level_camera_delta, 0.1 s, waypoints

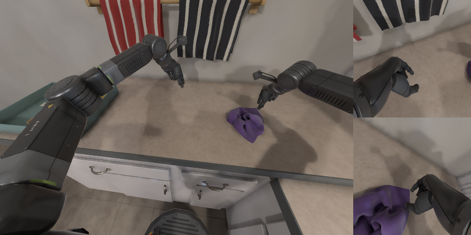R 414 366 473, -2 100 0, 42 0 91, 21, tips 15 22 124, 15 72 125, 6 44 74, -10 40 66, -21 40 59. L 28 293 554, 41 89 -19, -15 -14 -98, 19, tips 15 -23 124, 15 -70 125, 7 -44 75, -10 -40 66, -21 -39 60. Base. Head 8 42. Camera 430, 0 69 72, 100 1 0

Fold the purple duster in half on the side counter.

R500508510500522498499t500500500i499500500m500500500r500500500l500500500 L500500500500500500499t501500500i500500500m500500500r500500499l500500500 B500499500 E502500
